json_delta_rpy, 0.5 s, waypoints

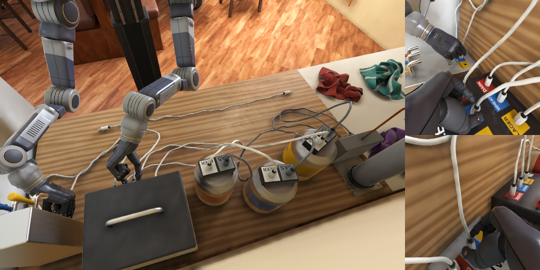R 661 -350 51, 74 -27 -62, 0 92 -40, 9, tips 17 30 124, 15 63 126, 7 45 63, -10 43 56, -22 42 51. L 632 -99 133, 74 12 -66, 2 98 20, 9, tips 16 -30 124, 15 -62 126, 7 -45 63, -10 -43 56, -22 -42 51. Base. Camera 883 48 736, -50 15 -85, 28 96 0

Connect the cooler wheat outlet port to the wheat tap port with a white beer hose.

{"right": {"position": {"x": -11.6, "y": 0.2, "z": -0.4}, "rotation": {"roll": -0.3, "pitch": -0.4, "yaw": 0.0}, "grip": 0.08, "thumb": {"thumb_x": -1.0, "thumb_y": 0.3, "thumb_z": 0.0}, "index": {"index_x": 0.1, "index_y": 0.2, "index_z": -1.1}, "middle": {"middle_x": 0.0, "middle_y": -2.9, "middle_z": 6.7}, "ring": {"ring_x": 0.2, "ring_y": -1.8, "ring_z": 3.7}, "little": {"little_x": 0.3, "little_y": -2.8, "little_z": 4.9}}, "left": {"position": {"x": -11.8, "y": 0.7, "z": -0.7}, "rotation": {"roll": 0.0, "pitch": -0.2, "yaw": 0.0}, "grip": 0.08, "thumb": {"thumb_x": 0.0, "thumb_y": -1.0, "thumb_z": 0.0}, "index": {"index_x": -0.4, "index_y": -0.2, "index_z": 0.0}, "middle": {"middle_x": 0.0, "middle_y": 2.1, "middle_z": 7.5}, "ring": {"ring_x": 0.0, "ring_y": 3.3, "ring_z": 5.4}, "little": {"little_x": 0.0, "little_y": 2.0, "little_z": 4.0}}, "base": {"forward": 0.1, "left": -0.1, "turn_left": 0.0}}
